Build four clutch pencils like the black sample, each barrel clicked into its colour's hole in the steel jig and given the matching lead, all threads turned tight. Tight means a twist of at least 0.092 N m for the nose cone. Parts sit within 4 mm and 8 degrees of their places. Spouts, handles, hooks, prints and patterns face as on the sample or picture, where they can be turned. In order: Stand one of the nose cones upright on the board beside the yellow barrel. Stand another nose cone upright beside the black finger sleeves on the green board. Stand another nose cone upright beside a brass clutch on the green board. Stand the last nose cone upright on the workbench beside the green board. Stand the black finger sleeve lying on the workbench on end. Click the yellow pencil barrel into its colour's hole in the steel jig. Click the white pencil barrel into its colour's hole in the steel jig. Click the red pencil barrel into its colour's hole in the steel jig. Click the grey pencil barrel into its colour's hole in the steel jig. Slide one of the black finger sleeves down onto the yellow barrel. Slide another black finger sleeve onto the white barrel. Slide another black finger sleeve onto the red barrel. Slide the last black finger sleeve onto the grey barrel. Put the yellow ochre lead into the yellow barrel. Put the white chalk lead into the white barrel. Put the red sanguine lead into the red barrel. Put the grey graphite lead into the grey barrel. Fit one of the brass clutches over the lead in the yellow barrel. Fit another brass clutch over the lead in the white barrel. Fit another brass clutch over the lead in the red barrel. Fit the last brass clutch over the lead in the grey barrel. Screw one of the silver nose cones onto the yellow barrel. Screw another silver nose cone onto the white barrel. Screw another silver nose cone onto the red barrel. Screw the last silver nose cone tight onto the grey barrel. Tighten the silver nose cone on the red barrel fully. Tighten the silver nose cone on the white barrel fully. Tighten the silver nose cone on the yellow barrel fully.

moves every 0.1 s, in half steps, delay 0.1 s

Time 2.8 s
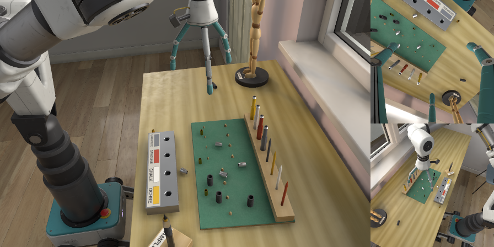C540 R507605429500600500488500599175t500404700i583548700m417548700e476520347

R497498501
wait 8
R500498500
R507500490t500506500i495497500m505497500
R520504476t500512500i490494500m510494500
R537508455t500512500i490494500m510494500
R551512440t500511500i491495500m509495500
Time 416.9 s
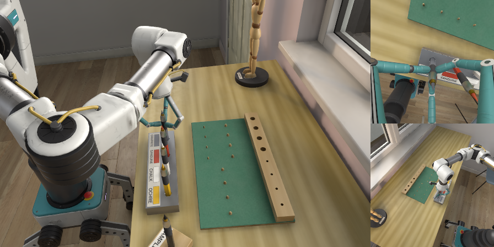C540 R475649419500600500484500401011t500490666i510508666m489505666e445580336

hold
Rt500508496i491490494m513497494
Rt500503498i497496498m505499498
R499498502t500499500i500500501m499500500
Rt500499500i501501500
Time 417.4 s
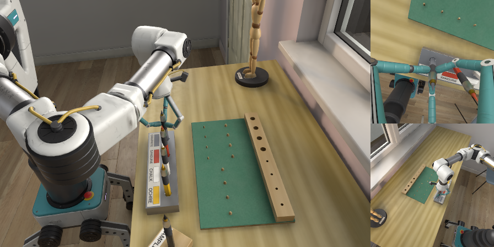C540 R475649420500600500485500401013t500488666i511508667m487506666e445580336

Rt500498500i502501500m498501500
Rt500498500i502501500
Rt500494500i505502500m496504500
Rt500493501i505502501m495504501
Ri504501500m496503501
Ri502500500
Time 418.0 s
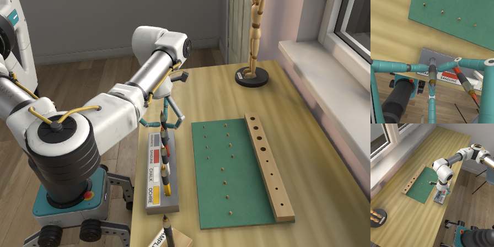C540 R475649420500600500485500401025t500481667i516511667m483509667e445580336

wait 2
R497494501
R497476501
R497454501
R498422504
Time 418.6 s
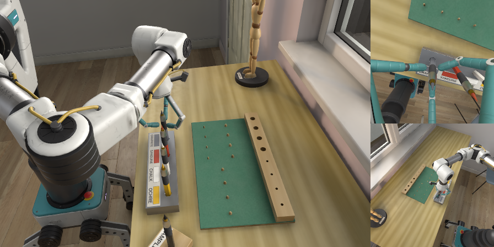C540 R475647419500600500485500401027t500480667i517510667m482510667e445579336

R498396504
R496372503
R497360501500498500500e512438508
R496352498500496500500e507420503
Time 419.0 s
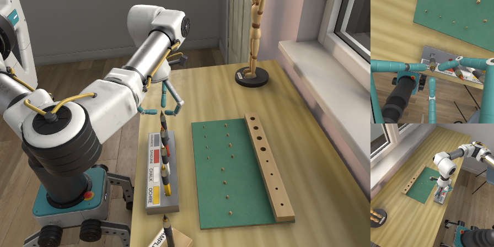C540 R475631420500600501485501401027t500480667i517510667m482510667e447572337

R497352496498492499500e502398501
R498354490498482499500e493394497
R498366481499468502500e482396491
R500416462499440502500e470438475
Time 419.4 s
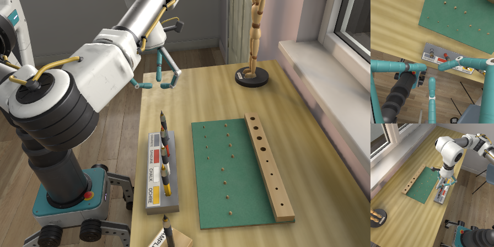C540 R475607418501600500491500400027t500480667i517510667m482510667e447555337

R500472445500412500500e460482459
R501520432500394500500
R502546430500390500500
R502578444500408500500
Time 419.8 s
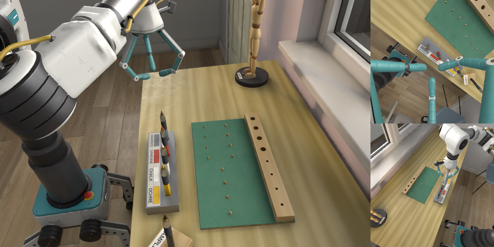C540 R475602409500600500538500407027t500480667i517510667m482510667e440554330

R498608462498434499500
R498632477498460499500
R499640488498476499500e477550478
R498636495500486500500e483544485
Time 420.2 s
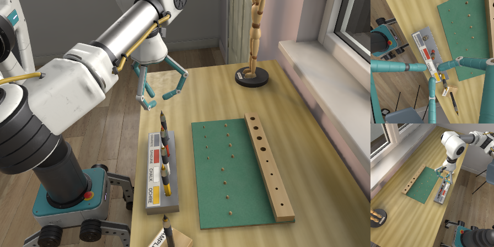C540 R476620402500600500569500428027t500480667i517510667m482510667e436563324

R496626498
R496602500
R497574501t500502500i499499500m502499500e490538493
R499542502t500503499i497498499m504498499
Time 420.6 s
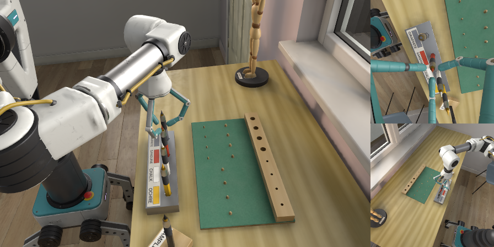C540 R475640402499600500572500431027t500480667i517510667m482510667e434569323

Rt500501500i499499500m502499500
Rt500503498i496497498m504498498
Rt500502501i499499501m502499501
R496498503t500504501i496498501m504498501
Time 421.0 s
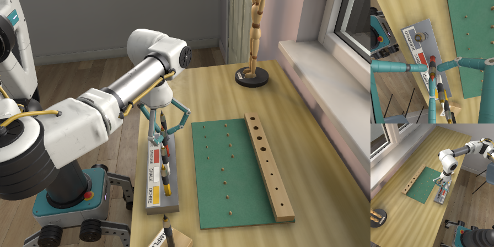C540 R476644402500600500572500431020t500483666i514508666m486508666e434571323

Ri497498501m503498501
Rt500504500i496498500m504498500
Rt500505500i499500500m500500499
Rt500501500
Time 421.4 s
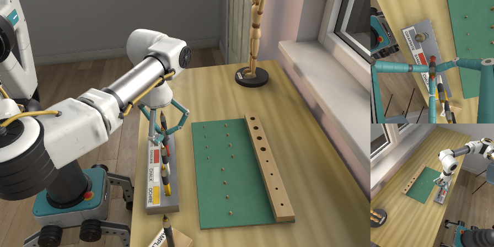C540 R475644402500600500572500431013t500488668i512507668m488507668e434571323

Rt500504497i494496496m506496496
Rt500508494i488492492m513492493
Rt500512491i483490489m517490490
Rt500512492i484491490
Rt500511493
hold
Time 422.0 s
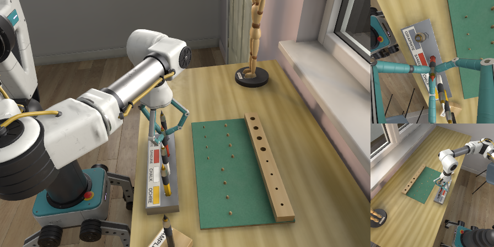C540 R475644402500600500572500431011t500489666i511506667m489506666e434571323

hold
R499496502500512500500m516492491
R499498502500526500500
R499498502500536500500
R497498501500540500500
R496498503500540500500
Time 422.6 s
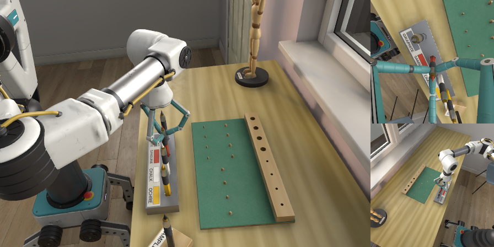C540 R476644402500600500562500422011t500489666i512506667m490507666e434571323

R496500503500540500500i482493490
R496500503500540500500
R497500501500540500500
R497500501500540500500
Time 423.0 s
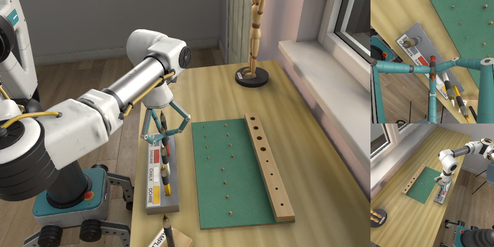C540 R476644402500600500543500410011t500489666i512506667m490507666e434572323

R497500501500540500500
R497500501500540500500
R499500502500540500500
R499498502500540500500
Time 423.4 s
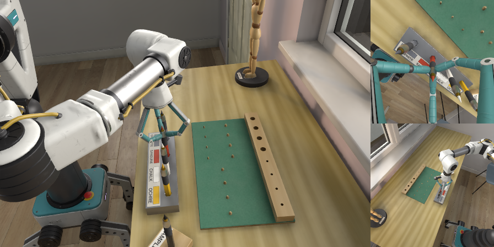C540 R476644402500600500521500402011t500489666i512505667m490507666e434572323

R499498502500540500500t500510495i481495490m514489491
R497500501500532500500e495496496
R497500501500524500500i480496489
R497500501500518500500
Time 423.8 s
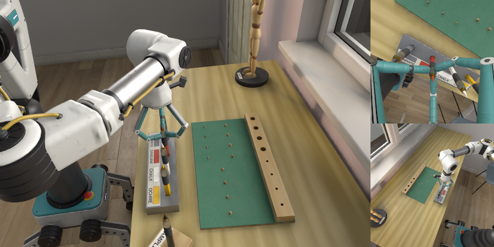C540 R476644402500600500501500400011t500489666i513504667m491509666e434572323

R496498503500516500500
R496498503500514500500t500510494i479498489m513487491
R496498503500514500500
R497498501500522500500
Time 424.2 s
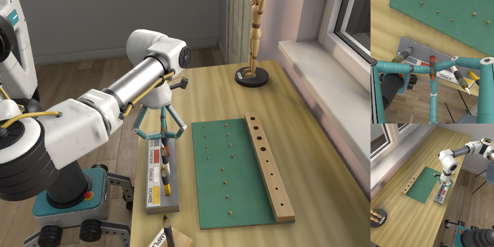C540 R476644402500600500492500400011t500489666i513504667m491509666e434572324

R497498501500530500500i479498489m513485491
R497498501500528500500
R497498501500522500500
R499498502500518500500
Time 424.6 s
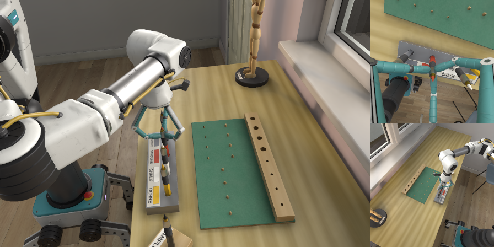C540 R476644402500600500478500402011t500489666i512505667m491509667e434572324

R498498504500516500500i479498489m512485491
R496498503500514500500
R497498501500500500500
hold
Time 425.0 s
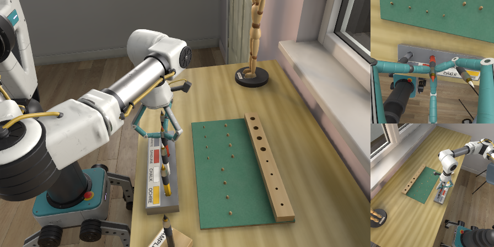C540 R476644402500600500470500405011t500489666i512506667m491508667e434572324

hold
hold
hold
R499498502500508500500
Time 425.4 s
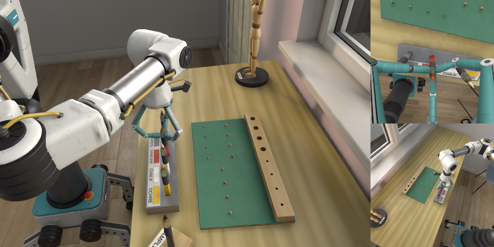C540 R476644402500600500473499404011t500489666i511507667m490508667e434572324

R499498502500518500500
R499498502500524500500
R496498503501528498500
R496498503501528498500t500510495i479498489m512485490
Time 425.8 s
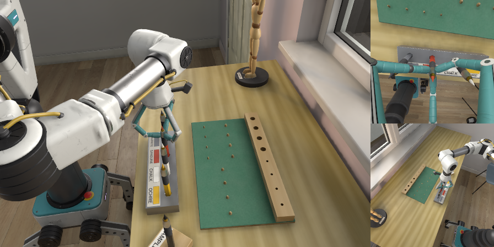C540 R476644402499600500462499407011t500489666i511506667m490508667e434572324

R496498503501528498500
R499498502500492500500
hold
hold
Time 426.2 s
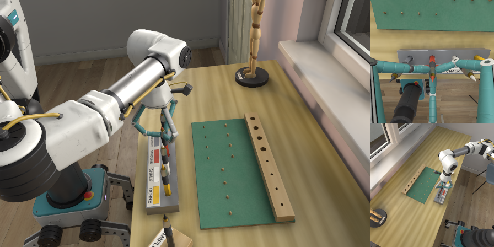C540 R476644402500600500460500408011t500489666i510508667m490507667e434572324

hold
R497498501500500500500
R497498501500506500500
R497498501500514500500i481495489
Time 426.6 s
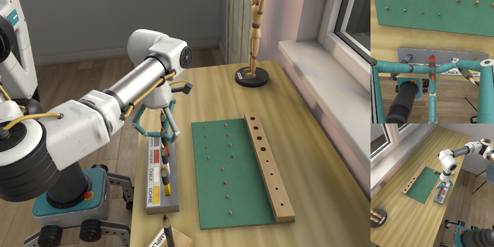C540 R476644402499600500462499408011t500489666i509508667m490507667e434572324

R497498501500520500500
R497498501500526500500
R496498503500528500500
R497498501500498500500
